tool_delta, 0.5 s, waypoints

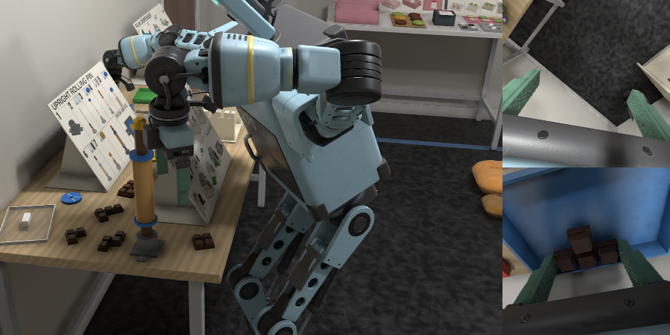R -537 857 2142, -31 95 4, -13 0 -99, 76. L -129 523 962, 0 100 0, 42 0 -91, 110. Base. Camera 887, 1 45 89, 100 -3 0

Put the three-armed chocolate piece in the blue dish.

R501500506499501500495 L500500500 B500500500
